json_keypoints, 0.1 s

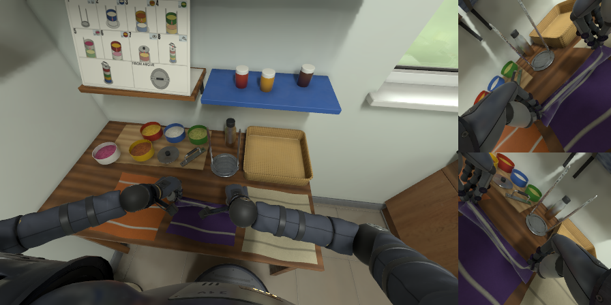R 387 39 100, 0 0 -100, 97 25 0, 0, tips 11 43 124, 22 48 125, 4 53 127, -12 47 122, -28 49 110. L 385 250 98, 0 0 -100, -97 26 0, 0, tips 15 -38 125, 22 -53 126, 4 -51 125, -13 -47 122, -28 -49 109. Base. Head 8 52. Camera 125 11 752, 61 9 -79, 14 -99 0
{"right": {"points": [387.7, 38.8, 219.7, 377.7, 36.3, 99.7, 397.1, 41.4, 99.6], "thumb": [11.1, 43.4, 124.0], "index": [21.5, 48.2, 125.0], "middle": [3.8, 53.1, 126.9], "ring": [-12.2, 46.7, 121.9], "little": [-27.7, 48.9, 109.6]}, "left": {"points": [385.0, 250.0, 218.1, 375.5, 252.5, 98.1, 394.8, 247.3, 98.1], "thumb": [14.6, -38.2, 125.1], "index": [21.5, -52.5, 126.2], "middle": [3.7, -50.8, 125.4], "ring": [-12.6, -47.0, 121.8], "little": [-28.1, -48.9, 108.7]}, "base": [0.0, 0.0, 0.000], "head": [0.140, 0.908]}

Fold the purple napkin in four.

{"right": {"points": [371.5, 38.6, 219.0, 365.9, 35.6, 98.8, 385.2, 40.7, 99.4], "thumb": [16.1, 59.1, 118.1], "index": [19.6, 38.1, 120.3], "middle": [4.6, 44.3, 123.0], "ring": [-12.2, 46.6, 121.9], "little": [-27.6, 49.8, 108.7]}, "left": {"points": [371.0, 252.2, 216.4, 365.2, 254.7, 96.1, 384.5, 249.4, 96.7], "thumb": [16.5, -56.5, 118.2], "index": [20.3, -42.3, 122.4], "middle": [4.1, -46.5, 123.3], "ring": [-12.6, -47.7, 121.7], "little": [-28.0, -48.8, 108.7]}, "head": [0.142, 0.908]}
